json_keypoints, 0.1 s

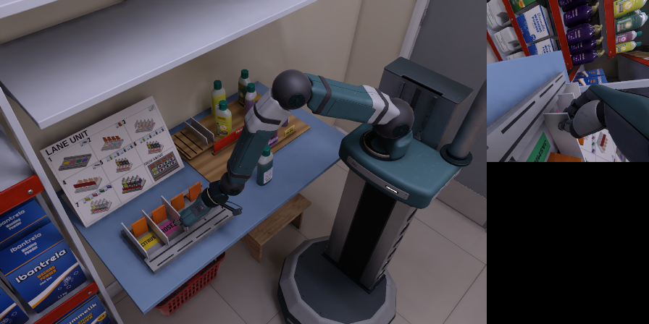R 584 -342 926, 8 -55 -83, 100 4 7, 0, tips 15 41 124, 21 53 126, 4 53 125. Base. Camera 977 349 2022, -48 -50 -72, -73 69 1
{"arm": {"points": [574.0, -275.7, 1025.5, 573.8, -342.0, 925.0, 593.7, -341.2, 926.4], "thumb": [15.0, 40.9, 123.8], "index": [20.6, 52.8, 125.6], "middle": [4.0, 53.2, 124.5]}, "base": [0.0, 0.0, 0.000]}

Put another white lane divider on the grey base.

{"arm": {"points": [573.9, -275.8, 1023.5, 573.8, -342.0, 922.9, 593.8, -341.1, 924.3], "thumb": [23.1, 80.1, 100.6], "index": [18.9, 21.1, 105.8], "middle": [5.2, 37.2, 114.5]}}
